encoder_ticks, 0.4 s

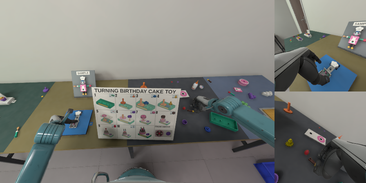R joints 22 59 -34 97 42 -45 39, 496 -374 41, 1 14 -99, 100 -10 0, 7, tips 17 31 106, 18 63 108, 6 44 74. L joints -12 19 5 128 -13 -78 91, 400 383 74, 48 -13 -87, -27 -96 0, 33, tips 15 -13 125, 15 -80 126, 6 -44 74. Torso joints 330. Base. Head 0 48. Camera 139 0 604, 67 0 -74, 0 -100 0
2304,2721,1660,3152,2531,1533,2496,7,17,31,106,18,63,108,6,44,74,1909,2268,2102,3506,1898,1164,3088,33,15,-13,125,15,-80,126,6,-44,74,330,0,0,2048,2048,2594

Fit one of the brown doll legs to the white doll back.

2322,2690,1634,3133,2472,1516,2469,7,17,31,106,18,63,108,6,44,75,1755,2334,2170,3548,2041,1428,3075,33,15,-14,125,15,-80,126,6,-44,74,331,0,0,2048,2049,2594
